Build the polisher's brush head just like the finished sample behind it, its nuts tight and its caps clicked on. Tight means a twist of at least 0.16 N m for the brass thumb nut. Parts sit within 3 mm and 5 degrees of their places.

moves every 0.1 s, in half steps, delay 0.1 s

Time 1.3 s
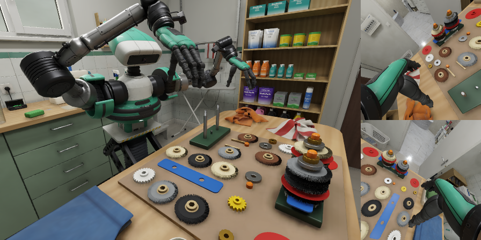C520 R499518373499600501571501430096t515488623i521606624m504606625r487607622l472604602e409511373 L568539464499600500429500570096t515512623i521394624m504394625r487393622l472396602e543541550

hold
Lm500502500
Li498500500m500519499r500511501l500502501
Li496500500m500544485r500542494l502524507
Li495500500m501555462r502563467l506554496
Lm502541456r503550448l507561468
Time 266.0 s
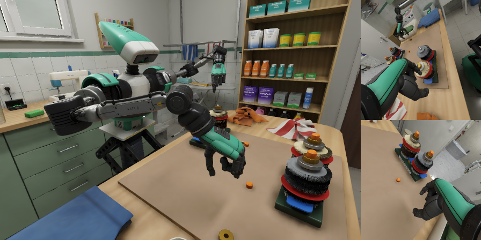C520 R522575339500600503598500482028t515517625i515576625m507543574r490541566l478539560e420539368 L544547491500600500523500597028t515483624i515424625m506456574r490459566l478461560e516527583

R487544408496496500500
R488540418
R490528440497498501500
R494518462
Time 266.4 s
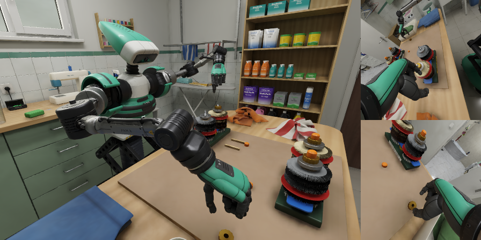C520 R520583322500600501599500485028t515517625i515576625m507543574r490541566l478539560e427542369 L544548491500600500523500597028t515483624i515424625m506456574r490459566l478461560e516527583

R498506483
hold
hold
L500500500
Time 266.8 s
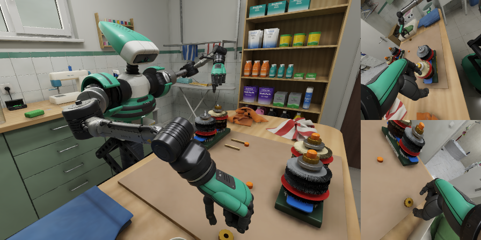C520 R520584320500600501599500485028t515517625i515576625m507543574r490541566l478539560e428542370 L544547491500600500523500597028t515483624i515424625m506456574r490459566l478461560e516527583

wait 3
L502498501
hold
hold
L500500500
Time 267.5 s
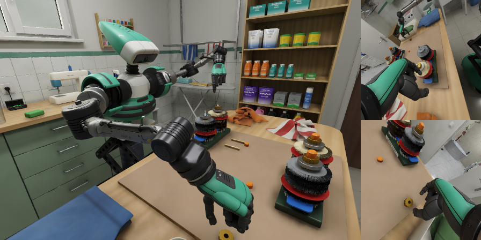C520 R520584320500600500599500485028t515517625i515576625m507543574r490541566l478539560e428542370 L544547491500600500523500597028t515483624i515424625m506456574r490459566l478461560e516527583

hold
R499506502
R502518505
R501534510
R500548512498500499500
R500550509
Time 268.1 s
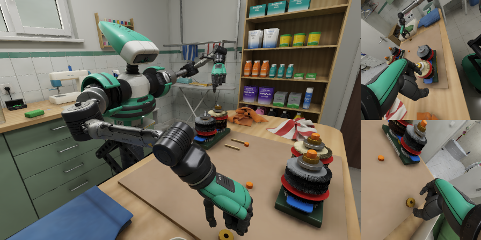C520 R520589321500600500599500485028t515517625i515576625m507543574r490541566l478539560e426545369 L544548491500600500523500597028t515483624i515424625m506456574r490459566l478461560e516527583

R500542504
R502526501e500502500
hold
R500500500
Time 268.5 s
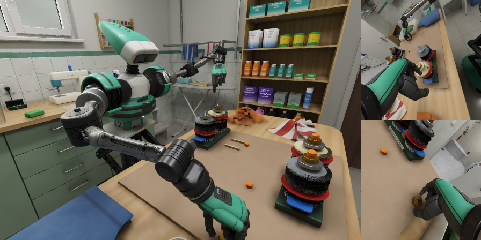C520 R520597322500600500599500485028t515517625i515576625m507543574r490541566l478539560e426546369 L544548491500600500523500597028t515483624i515424625m506456574r490459566l478461560e516528583

hold
hold
hold
R500502500
R500504500
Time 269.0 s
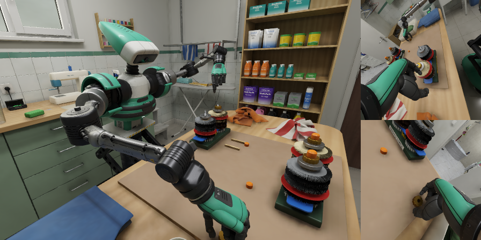C520 R520597322500600500599500485028t515517625i515576625m507543574r490541566l478539560e426547369 L544547491500600500523500597028t515483624i515424625m506456574r490459566l478461560e516528583

R500506500
R500506500
R500506500
R500506500
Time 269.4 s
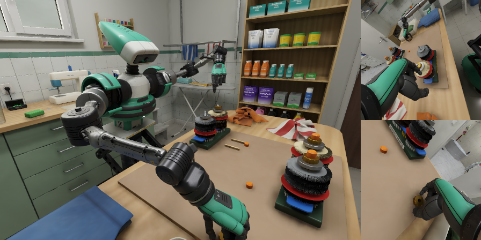C520 R520598322500600500599500485028t515517625i515576625m507543574r490541566l478539560e426547369 L544547491500600500523500597028t515483624i515424625m506456574r490459566l478461560e516528583

R500500500
hold
hold
hold
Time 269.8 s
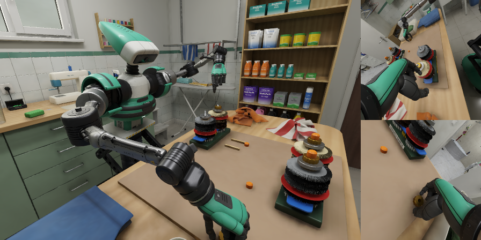C520 R520598322500600500599500485028t515517625i515576625m507543574r490541566l478539560e426547369 L544548491500600500523500597028t515483624i515424625m506456574r490459566l478461560e516528583

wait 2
R500496500t499500500
Rt500503500i500497500
R500496500t500505500i500495500
Rt500505500i500495500
Rt500505500i500495500
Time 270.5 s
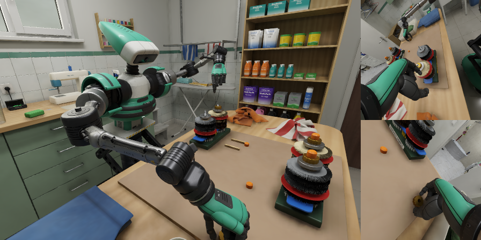C520 R520598322500600500599500485024t515519625i515574625m507543574r490541566l478539560e426547369 L544548491500600500523500597028t515483624i515424625m506456574r490459566l478461560e516528583

Rt500504500i500495500
Rt500505500i500495500
Rt500501500i500498500
Rt500506498i500493498m500500499r500500499l500500499
Rt501512497i502488497m500500497r500500497l501500497
Rt501515496i502485496
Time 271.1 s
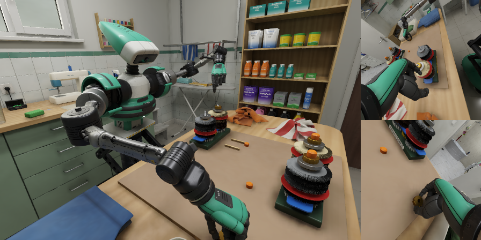C520 R520598322500600500599500485017t515524624i515569625m507543573r490541565l478539559e426547369 L544548491500600500523500597028t515483624i515424625m506456574r490459566l478461560e516528583

Rm500500497r500500497l501501497
R499496502m500500497r500500497l501500497
R499486502m500500497
R499472502m500500497r500500497l500500498
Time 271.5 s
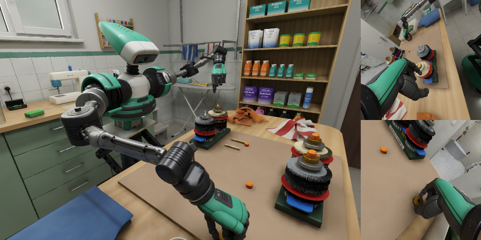C520 R520597322500600500599500485016t515525624i515568625m507544568r491540561l479540555e426546369 L544548491500600500523500597028t515483624i515424625m506456574r490459566l478461560e516528583

R500456512
R503448524500498500500m500500497r499501497l500500498
R503452545500490500500
R502462563500480500500m500500497l500501498
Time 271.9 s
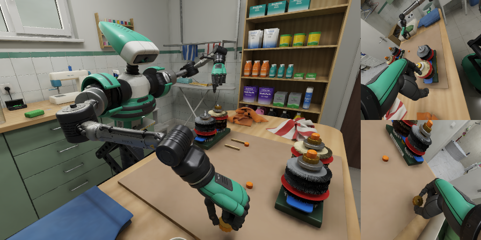C520 R520587327500600500599500487016t515525624i515568625m507544565r490541558l479540553e423544368 L544548491500600500523500597028t515483624i515424625m506456574r490459566l478461560e516528583

R504466584500472500500
R506464597502470501500m500501498r500501499
R506464604502472501500e483486498
R505462606502472501500r500501499l500501499e485484498
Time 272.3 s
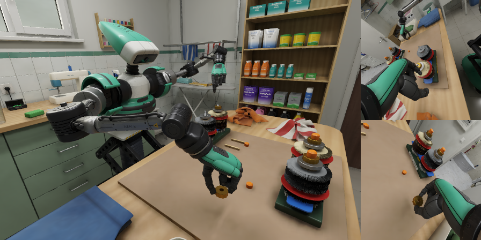C520 R521580346500600500600500507016t515525624i515568625m507544563r490542557l478541552e418542368 L544548491500600500523500597028t515483624i515424625m506456574r490459566l478461560e516528583

R505464606502472501500
R505464606502470501500
R506462604500470500500
R506464604500472500500
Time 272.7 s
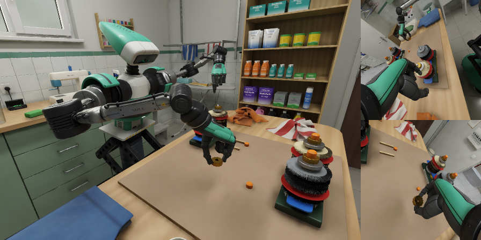C520 R522573369500600499596500528017t515525624i515568625m507545563r490542556l478542551e418540367 L544547491500600500523500597028t515483624i515424625m506456574r490459566l478461560e516528583

R505464606502472501500
R505464606502470501500e527484506
R506462604502470501500e530482508
R506462604502472501500e532484508
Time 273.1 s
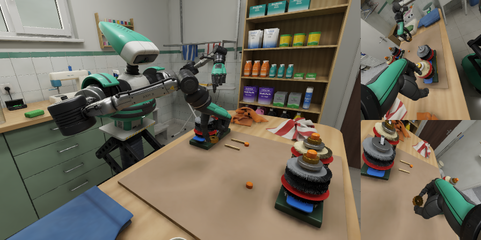C520 R523565391500600499588500548017t515525624i515568625m507545563r490542556l478542551e423537369 L544547491500600500523500597028t515483624i515424625m506456574r490459566l478461560e516527583

R504464605502472501500e540486511
R505464606500472500500e539486512
R506464604500472500500e546484516
R505464603501472498500
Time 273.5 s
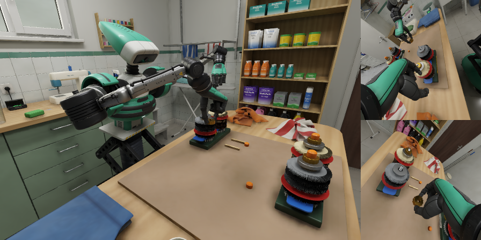C520 R524558413500600499576501565017t515525624i515568625m507545563r490542556l478542551e432534371 L544547491500600500523500597028t515483624i515424625m506456574r490459566l478461560e516527583

R504466596502474501500
R504468584502476501500
R503478561500484500500
R502488538500490500500
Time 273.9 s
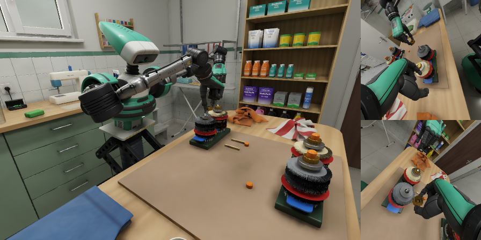C520 R525552430500600499564501576017t515525624i515568625m507545563r490542556l478542551e441531376 L544548491500600500523500597028t515483624i515424625m506456574r490459566l478461560e516528583

R500492516
R500496504
hold
hold
hold
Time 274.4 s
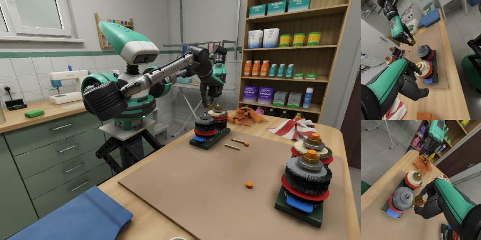C520 R525551433500600500563501578017t515525624i515568625m507545563r490542556l478542551e443531377 L544548491500600500523500597028t515483624i515424625m506456574r490459566l478461560e516528583

hold
R498502508
R496504516
R493510528501500498500
R492514535e500498500
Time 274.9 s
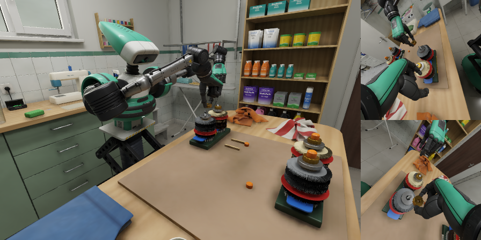C520 R525552436500600500563500578017t515525624i515568625m507545563r490542556l478542551e443531377 L544548491500600500523500597028t515483624i515424625m506456574r490459566l478461560e516528583

R493518528
R496518516
R497518505
R498520499
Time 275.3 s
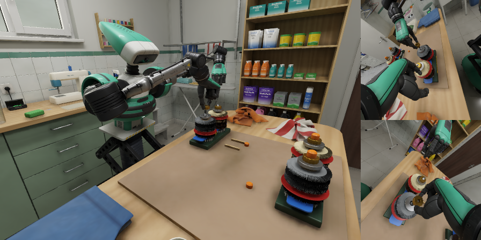C520 R524556440500600500563500578017t515525624i515568625m507545563r490542556l478542551e443532377 L544548491500600500523500597028t515483624i515424625m506456574r490459566l478461560e516528583

R500520500
R500520500
R500518500
R500516500
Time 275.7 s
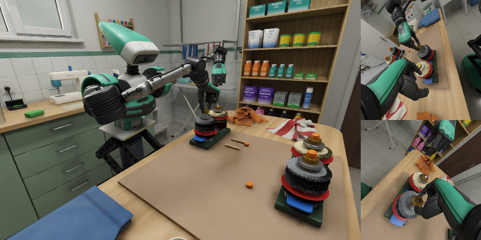C520 R524560440500600500563500578017t515525624i515568625m507545563r490542556l478542551e442534376 L544547491500600500523500597028t515483624i515424625m506456574r490459566l478461560e516528583

R500508500
R500504500
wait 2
R500502500t501517496i502484496r500501500
R500500500500508500500
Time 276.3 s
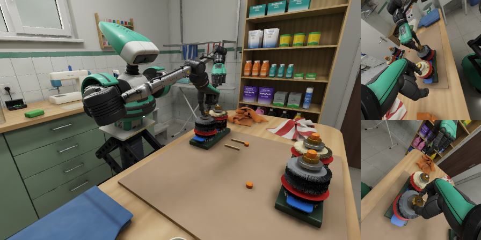C520 R524561440501600500563499578017t515525624i515568625m507545563r490542556l478542551e442535376 L544548491500600500523500597028t515483624i515424625m506456574r490459566l478461560e516528583

R502500501500542500500
R501500498500580500500e478464495
R501500498500600500500
R500500500500606500500
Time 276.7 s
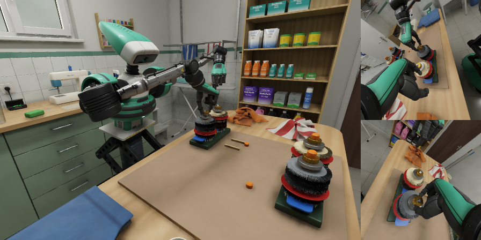C520 R524561440500600500592500540017t515524624i515568625m507545563r490543556l478542551e439529375 L544547491500600500523500597028t515483624i515424625m506456574r490459566l478461560e516528583

R502500501501606498500e521448523
R502500501501606498500
R502498501500606500500
R502498501500606500500
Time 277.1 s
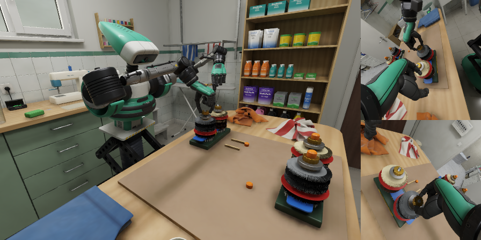C520 R524561440500600501594500465017t514524624i515567625m507545563r490543556l478542551e446519382 L544547491500600500523500597028t515483624i515424625m506456574r490459566l478461560e516528583

R502500501500606500500e565462568
R501500503500606500500e555444578
R499500502499606502500e543420597
R499500502499600502500t504514497i502488497e534428596
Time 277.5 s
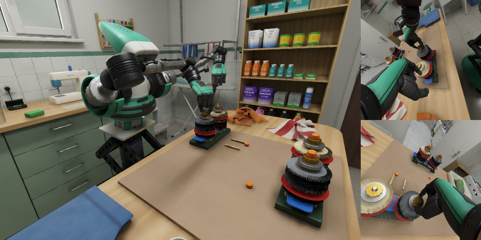C520 R524561439501600501543500410017t512524624i515567625m507545563r490543556l478542551e457508397 L544547491500600500523500597028t515483624i515424625m506456574r490459566l478461560e516528583

R499498502499564502500t502505499i501496499e520458563
R501498503501516503500t500499500i500501500
R502500501502456501500t501498500
R500500500500412500500t501498500i500501500
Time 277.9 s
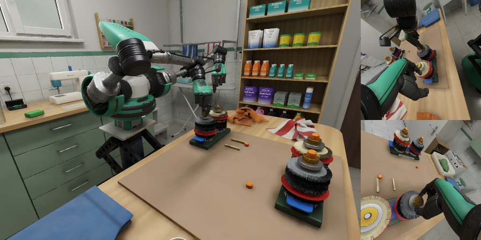C520 R524561440500600500529500404019t512523624i515569626m507545563r490543556l478542551e457503403 L544548491500600500523500597028t515483624i515424625m506456574r490459566l478461560e516527583

R498500499499390502500t500498500e437510424
R498498499499386502500
R498498499500386500500e430536420
R500500500500386500500
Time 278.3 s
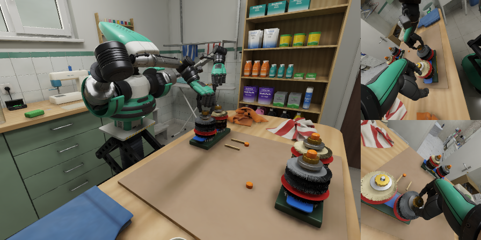C520 R524561440500600500589500455022t513520624i515570626m507545563r490543556l478542551e444507387 L544547491500600500523500597028t515483624i515424625m506456574r490459566l478461560e516528583

R500500500500386500500
R498500499500388500500e462558454
R501500498502392501500t501501500i500501500m500499503r500499502l500499502
R500500500502394501500t502501500m500499507r500497504l500499503
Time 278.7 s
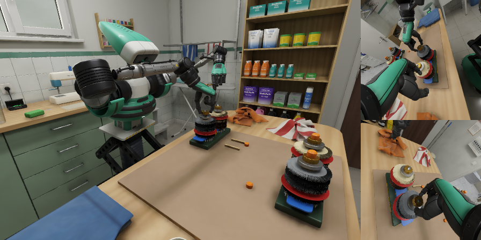C520 R524561440500600499594501533022t513521624i515570626m507544563r490543557l478541551e436518377 L544547491500600500523500597028t515483624i515424625m506456574r490459566l478461560e516528583

R500500500502392501500m500499509r500498506l501498506e525574491
R502500501502388501500r500499505l500499504
R502502501504386502500t501501500m499500504r500500504l500500503
R499500502504386502500l500500502
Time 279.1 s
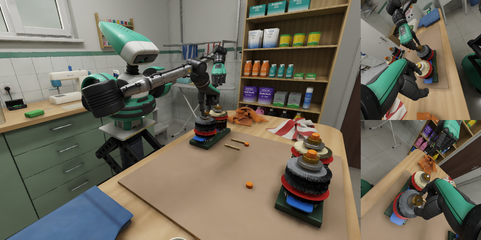C520 R524561439500600498551501586021t514521624i515571626m507543572r490541563l478540557e442529376 L544548491500600500523500597028t515483624i515424625m506456574r490459566l478461560e516528583

R498498504502384501500m500500502r500500502e581516556
R498498504501386503500t500501500r500500502l501499502e583494569
R498498504501418503500t500505500
R499500502501464503500
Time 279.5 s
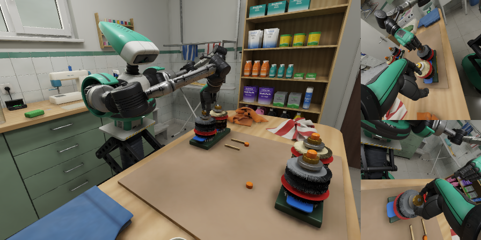C520 R524562440501600500470500595019t515523624i515572626m507543574r490540565l479539559e460533389 L544548491500600500523500597028t515483624i515424625m506456574r490459566l478461560e516528583

Rt500505500
R497498501500502500500t500504499i500495499
R497498501500534500500t501509498i501488498m500500498r500500498l500501498
R499500502500578500500t502514496i502484496m500500497r500500497l501500497e442494447
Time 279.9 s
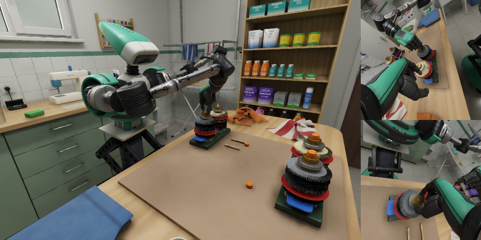C520 R524561440501600500469500595017t514525624i515570625m507543574r490540566l479539559e460533390 L544547491500600500523500597028t515483624i515424625m506456574r490459566l478461560e516528583

R498498499500606500500t503516496i502485496m500500497l501500497
R499498497500614500500t503517495i502485496m500500497r500500497l501500498e416476445
R500498500501614498500m500500497r500500497l500500498
R500496500501612498500m500500497l500500498
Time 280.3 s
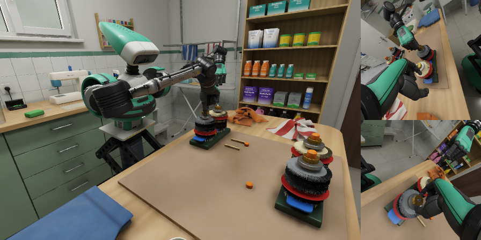C520 R524562439499600499551501586015t515526624i516569625m507543569r490540561l479539555e443528377 L544547491500600500523500597028t515483624i515424625m506456574r490459566l478461560e516528583

R499496502502610496500m500500497r500500497l500500498e449452485
R499496502502606496500
R501496503502606496500m500500497r500501497l500501498e490436518
R501496503501608498500
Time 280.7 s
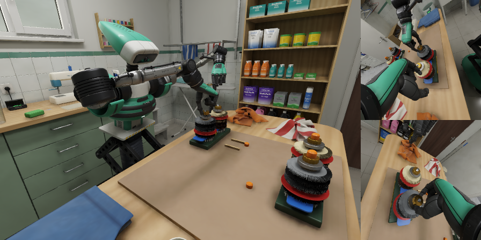C520 R523562439500600500597500526015t514525624i516568625m507543566r490540558l479540553e436518377 L544548491500600500523500597028t515483624i515424625m506456574r490459566l478461560e516527583

R501496503501610498500
R503496504501612498500i501486496m500501498r499501499l500501499e549440559
R503496504498614499500
R504496502498616499500e568452583
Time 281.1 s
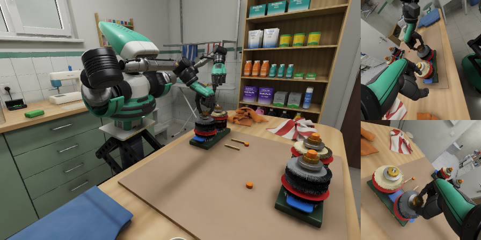C520 R523562439500600501586501449016t513525624i515568625m507544563r490542557l478541552e445506388 L544547491500600500523500597028t515483624i515424625m506456574r490459566l478461560e516528583

R504496502498616499500t505518495m500501499r500501499l500501499
R504496502498616499500t505517496
R504496502500598500500t503510498i501492498e554494571
R504496502500554500500t500502500i500498500m500499501r500500501l500499501
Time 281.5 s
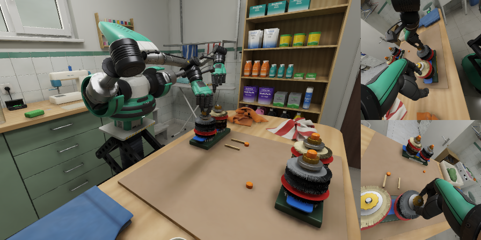C520 R523562439500600501531500405016t513525624i515568625m507545562r490542556l478542551e455503400 L544547491500600500523500597028t515483624i515424625m506456574r490459566l478461560e516528583

R502496501498500499500t500499500i500501500r500499501
R503496499498444499500t501498500i500501500
R503496499499404502500
R501498498499388502500e436514421
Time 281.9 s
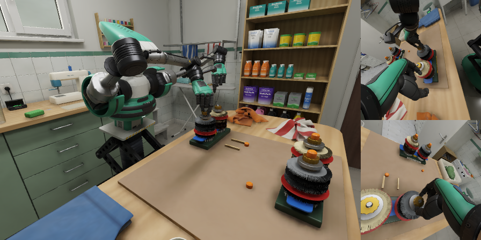C520 R524562440500600500552500415020t512522624i514570625m507544563r490541557l478541552e454503398 L544548491500600500523500597028t515483624i515424625m506456574r490459566l478461560e516528583

R498498499500386500500
R498498499500386500500t500501500e430540420
R499502497500386500500
R501500498501388498500e446556440
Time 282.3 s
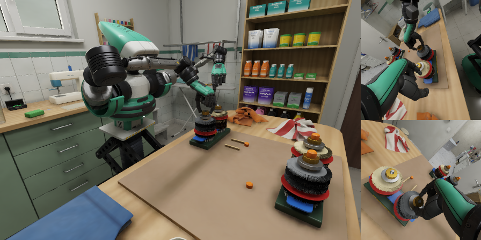C520 R524561440499600500598501481020t513522624i514570625m507544563r490541557l478541552e441511382 L544548491500600500523500597028t515483624i515424625m506456574r490459566l478461560e516528583

R501500498501390498500
R501500498501394498500
R501500498500394500500t500502500
R501500498502392501500e531570497
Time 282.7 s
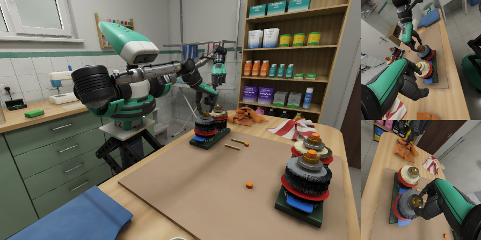C520 R524561440500600499583501555020t513522624i514570625m507544563r490541557l478541552e437522376 L544547491500600500523500597028t515483624i515424625m506456574r490459566l478461560e516528583

R500502500502388501500t500501500
R499502502502386501500
R499502502501384503500t500499500
R499500502501384503500e583514560
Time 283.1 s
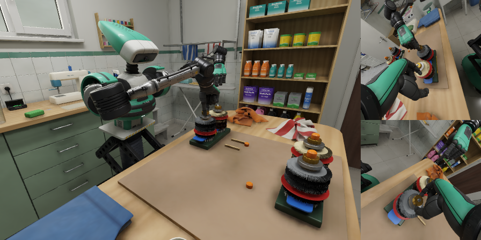C520 R524561439501600500516500599019t513523624i514571625m507544563r490541557l478541552e450533381 L544548491500600500523500597028t515483624i515424625m506456574r490459566l478461560e516527583

R499500502501392503500t502503500i501499500m499500511r500499509l501498508e578492566
R499500502499432502500t503505500i501500500
Rt502505500
Rt501503499i500496499
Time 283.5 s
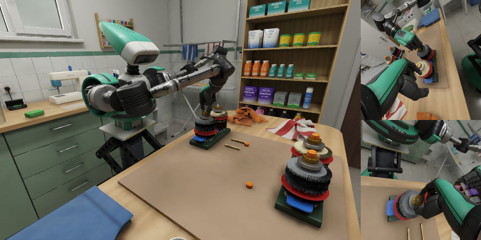C520 R524562440500600500466500594018t515525625i515572625m506543574r490540566l478539559e460532390 L545548491500600500523500597028t515483624i515424625m506456574r490459566l478461560e516528583

Rt501509498i501489498m500500498r500500498l501500498
Rt502515496i502483496m501500497r500500497
R500498500500500500500t502517496i502483496m501500497r500500497l501500497
Rm500500497r500500497l501500497
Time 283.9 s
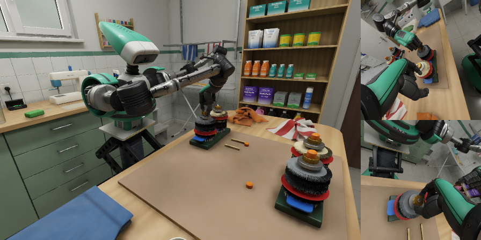C520 R524562440500600500466500594016t515525624i515569625m506543571r490540564l479539558e461532390 L544548491500600500523500597028t515483624i515424625m506456574r490459566l478461560e516528583

R498498499500508500500m500500497r500500497
R500498500500546500500m500500497r500500497l500500498
R500498500500588500500m500500497r500500497l500500498e433494443
R499498497501610498500t502514496i502487497m500500497l500501498
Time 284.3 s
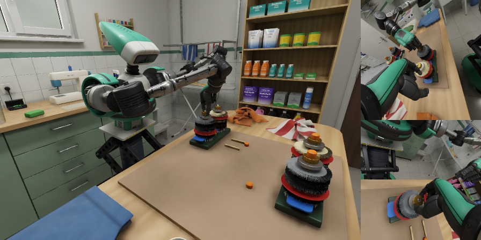C520 R524562440499600500498500600015t515526624i515569625m507544567r490540560l479539554e454532384 L544548491500600500523500597028t515483624i515424625m506456574r490459566l478461560e516528583

R499498497501614498500t502516495i502485496m500500497r500501497l500501498
R500498500501612498500t502517496i502484496m500500497l500501498e427466462
R500498500501610498500m500501498
R500498500501608498500r500501499l500501499
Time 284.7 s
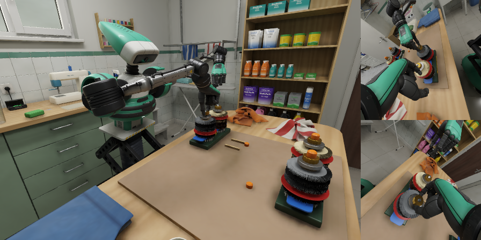C520 R524562439499600500571501570016t514526624i516569625m507544564r490541557l479540552e439526376 L544548491500600500523500597028t515483624i515424625m506456574r490459566l478461560e516528583

R502496501501606498500e474438506
R502498501501606498500
R502498501501608498500m500501499r499501499l500501499
R502498501501610498500e536440547
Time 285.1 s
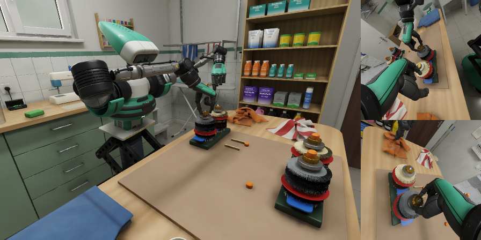C520 R523562439500600501600500501016t514525625i516568625m507545563r490542556l478541551e437514379 L544547491500600500523500597028t515483624i515424625m506456574r490459566l478461560e516527583

R502496501500614500500
R504496502500616500500t504518495i501486496r500501500
R504496502498616499500e572460585
R502498501499616502500
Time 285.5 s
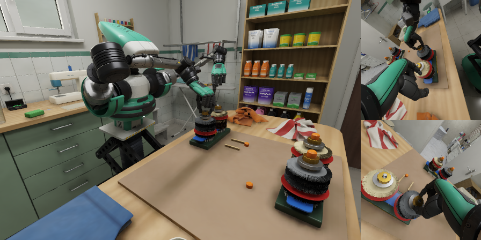C520 R523562439501600501569500427017t512524624i515567625m507545562r490543556l478542550e449504393 L544547491500600500523500597028t515483624i515424625m506456574r490459566l478461560e516528583

R502496501499616502500t506518496i502488497e568486588
R502496501499586502500t503508499i501494499
Rt500499500i501500500
R502498501499482502500i500501500
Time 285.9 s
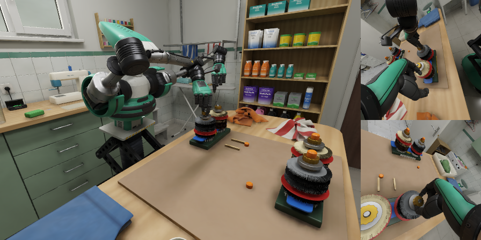C520 R524562439501600500517500402018t511523625i515568625m507545562r490543556l478542550e459502405 L544548491500600500523500597028t515483624i515424625m506456574r490459566l478461560e516528583

R500498500499428502500t501498500i500501500
R500498500499396502500i500502500e441504429
R498500499499386502500t500499500
R496500498500386500500i500501500
